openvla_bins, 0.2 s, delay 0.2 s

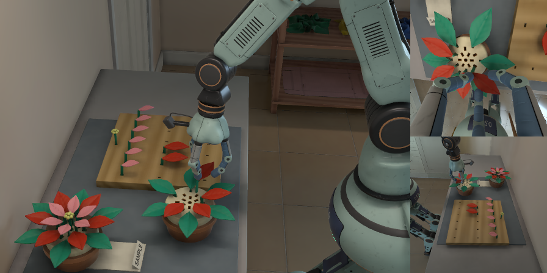R -5 79 1299, -12 88 46, 52 -34 78, 34, tips 0 -20 147, 24 14 147, -23 14 147. Base. Camera 976, 2 -81 -59

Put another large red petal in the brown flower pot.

128 130 129 133 127 125 35 128 128 128 128 128 128 128 128 128 128 128 128
